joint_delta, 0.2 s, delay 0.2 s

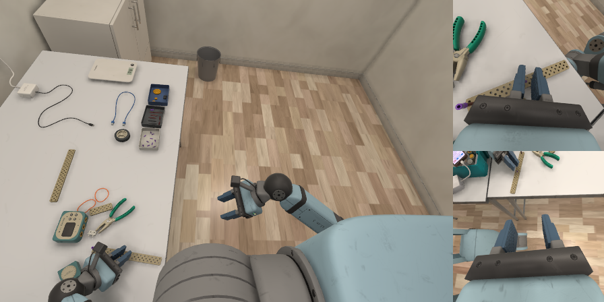R joints 15 -1 -61 104 -138 69 -35, 310 212 207, -13 77 -63, 99 17 0, 46. L joints -37 7 43 100 89 -75 83, 207 517 44, 65 -53 -54, -63 -78 0, 15. Torso joints 423. Camera 61 308 871, 56 -13 -82, -2 -99 14

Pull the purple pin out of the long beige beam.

L509498492482494506488500
